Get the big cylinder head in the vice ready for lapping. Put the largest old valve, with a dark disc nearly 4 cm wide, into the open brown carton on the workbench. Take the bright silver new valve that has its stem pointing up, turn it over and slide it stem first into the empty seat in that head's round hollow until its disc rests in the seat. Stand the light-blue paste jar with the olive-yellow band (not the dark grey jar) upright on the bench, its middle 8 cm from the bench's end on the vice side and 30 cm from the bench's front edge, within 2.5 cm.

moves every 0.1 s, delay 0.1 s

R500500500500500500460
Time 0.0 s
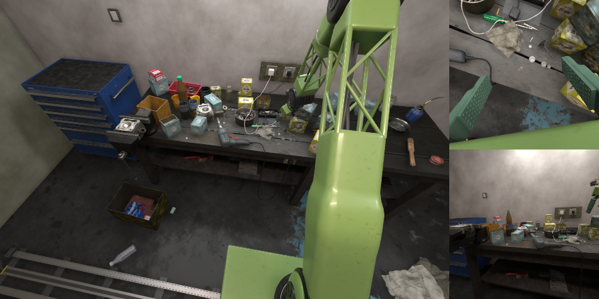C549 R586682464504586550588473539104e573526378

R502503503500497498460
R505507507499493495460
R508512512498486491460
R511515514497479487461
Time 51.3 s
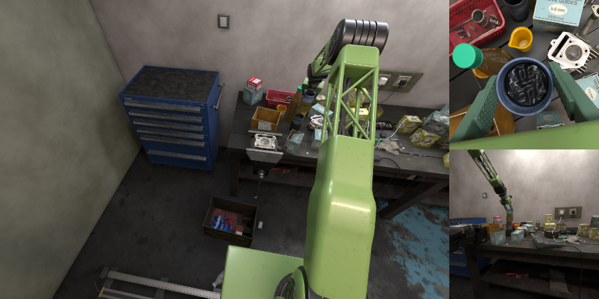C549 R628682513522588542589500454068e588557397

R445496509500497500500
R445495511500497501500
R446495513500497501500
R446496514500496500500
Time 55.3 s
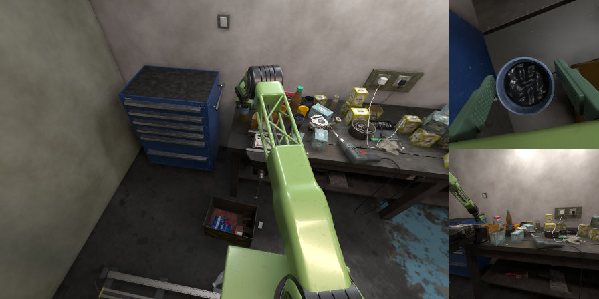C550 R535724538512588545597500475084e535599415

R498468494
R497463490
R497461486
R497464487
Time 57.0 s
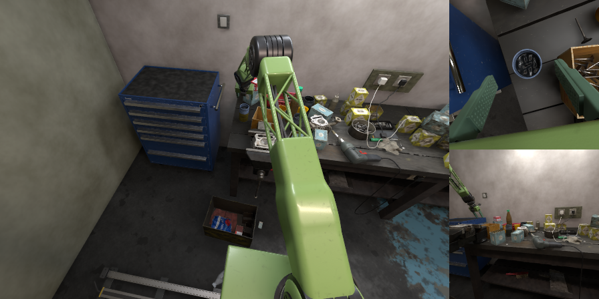C549 R533697530512588545597500475084e534573408

done
